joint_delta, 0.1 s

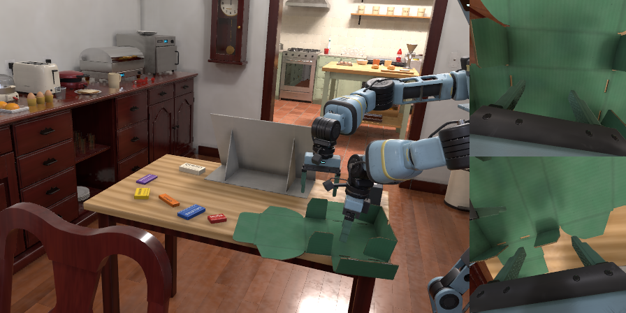R joints 101 9 -102 58 90 -74 -30, 584 -67 104, -1 0 -100, 98 -17 -1, 90. L joints 100 18 -113 81 78 -59 53, 522 82 42, 12 -3 -99, -28 -96 0, 85. Torso joints 459. Base. Camera 846 1183 619, 1 -95 -32, -100 -3 5

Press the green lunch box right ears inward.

R499499499499499500492500 L494498496512474496627500 B500500500
